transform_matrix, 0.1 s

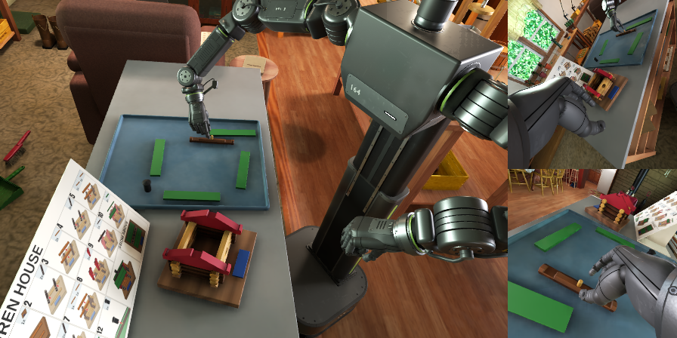R 346 -434 58, -29 18 -94, 53 85 0, 17, tips 12 19 104, 13 60 105, 5 36 62, -8 34 55, -18 33 50. L 408 256 326, 4 1 -100, -42 91 -1, 17, tips 12 -18 104, 12 -60 105, 6 -36 62, -8 -34 55, -18 -33 50. Base. Camera 793 385 861, -44 -53 -72, -83 55 11
right matrix: -0.800 0.526 -0.287 0.346 0.493 0.850 0.183 -0.434 0.341 0.005 -0.940 0.058; gripper: 0.017; thumb: 0.012 0.019 0.104; index: 0.013 0.060 0.105; middle: 0.005 0.036 0.062; ring: -0.008 0.034 0.055; little: -0.018 0.033 0.050
left matrix: -0.908 -0.417 0.037 0.408 -0.417 0.909 0.009 0.256 -0.037 -0.007 -0.999 0.326; gripper: 0.017; thumb: 0.012 -0.018 0.104; index: 0.012 -0.060 0.105; middle: 0.006 -0.036 0.062; ring: -0.008 -0.034 0.055; little: -0.018 -0.033 0.050
base: 0.000 0.000 0.000

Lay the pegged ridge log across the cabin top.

right matrix: -0.797 0.527 -0.295 0.346 0.495 0.850 0.181 -0.435 0.346 -0.002 -0.938 0.037; gripper: 0.018; thumb: 0.013 0.019 0.104; middle: 0.005 0.037 0.062; little: -0.018 0.033 0.049
left matrix: -0.908 -0.417 0.036 0.408 -0.417 0.909 0.010 0.256 -0.037 -0.006 -0.999 0.326; index: 0.012 -0.061 0.105; ring: -0.009 -0.034 0.055
